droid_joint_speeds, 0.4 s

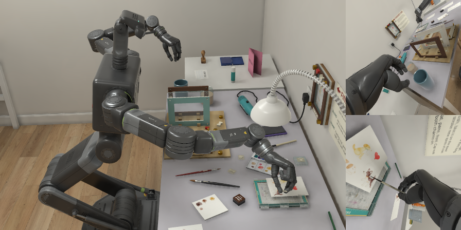R joints 100 45 -105 75 34 -73 42, 665 -446 89, -4 -69 -72, 99 -13 7, 3, tips 15 36 125, 24 53 125, 6 55 125, -10 40 64, -21 39 58. L joints 97 130 -76 119 141 -67 -57, 259 441 217, 22 -20 -96, -71 64 -29, 22, tips 15 -28 124, 24 -65 125, 6 -65 125, -10 -41 66, -21 -39 60. Torso joints 184. Base. Camera 350 -1572 1117, -5 85 -53, 100 2 -5

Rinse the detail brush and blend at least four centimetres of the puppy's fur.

[-0.02, 0.03, 0.00, 0.02, -0.02, 0.02, 0.01, 1.00, 0.000, 0.000, 0.000, 0.000, 0.000, 0.000, 0.000, 0.000, 0.000, 0.000, 0.000, 0.000, 0.000, 0.000, 0.000, 0.00, 0.00, 0.00, 0.00, 0.00, 0.00, 0.00, 0.77, 0.000, 0.000, 0.000, 0.000, 0.000, 0.000, 0.000, 0.000, 0.000, 0.000, 0.000, 0.000, 0.000, 0.000, 0.000, 0.000, 0.000, 0.000, 0.000]
